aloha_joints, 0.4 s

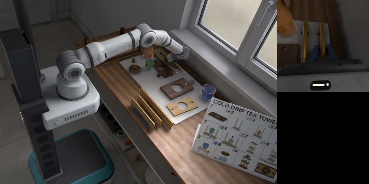R joints 2 74 55 58 58 44, 803 129 792, 16 71 -69, 97 3 26, 28. Torso joints 501. Base. Camera -242 -906 1884, 44 54 -71, 84 -53 11
[0.042, 1.288, 0.956, 1.006, 1.013, 0.774, 0.26, 0.501, 0.000, 0.000, 0.000]

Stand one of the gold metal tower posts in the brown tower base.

[0.041, 1.288, 0.957, 1.006, 1.013, 0.773, 0.00, 0.501, 0.000, 0.000, 0.000]
